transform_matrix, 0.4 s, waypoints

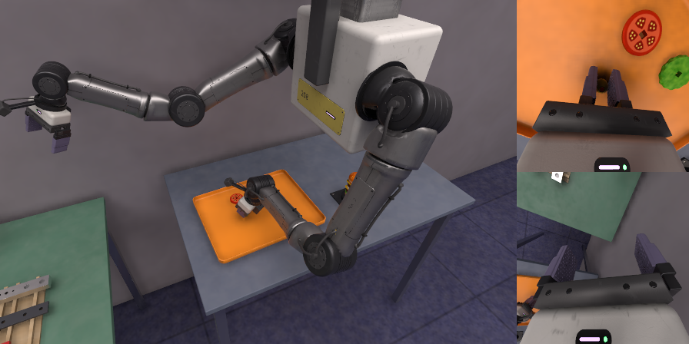R 768 -290 389, 44 -8 -89, 51 -80 33, 94. L 260 -128 26, 22 -37 -91, -87 -50 -1, 20. Base. Camera 525 584 846, -32 -70 -64, -91 41 0
right matrix: 0.737 0.509 0.445 0.768 0.599 -0.796 -0.081 -0.290 0.313 0.326 -0.892 0.389; gripper: 0.094
left matrix: 0.446 -0.869 0.216 0.260 -0.788 -0.496 -0.366 -0.128 0.425 -0.006 -0.905 0.026; gripper: 0.020
base: 0.000 0.000 0.000

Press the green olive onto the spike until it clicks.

right matrix: 0.737 0.509 0.445 0.767 0.599 -0.796 -0.081 -0.289 0.313 0.326 -0.892 0.389
left matrix: 0.446 -0.869 0.215 0.228 -0.788 -0.496 -0.366 -0.121 0.425 -0.006 -0.905 0.081; gripper: 0.000
